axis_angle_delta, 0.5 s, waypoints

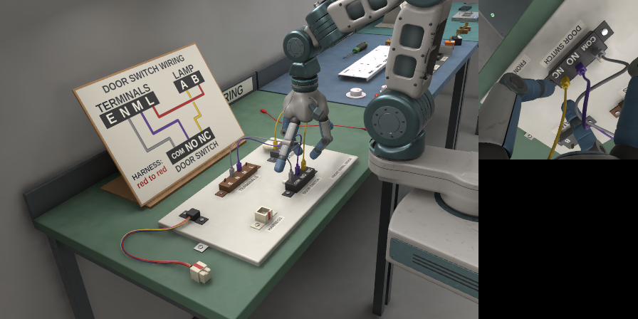R 435 71 80, -1 0 -100, 99 16 -1, 20, tips 0 -20 157, 124 0 138, 0 20 157, -124 0 138. Base. Camera -187 862 601, 65 -60 -47, -70 -71 -8

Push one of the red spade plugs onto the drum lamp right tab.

position: 1.8 -6.5 9.6; rotation: 0.16 -0.15 -0.98 1.5; gripper: 2.0; thumb: 0.0 -0.1 0.0; index: 0.0 0.0 0.0; middle: 0.0 0.1 0.0; ring: 0.0 0.0 0.0
base: 0.0 0.0 0.0
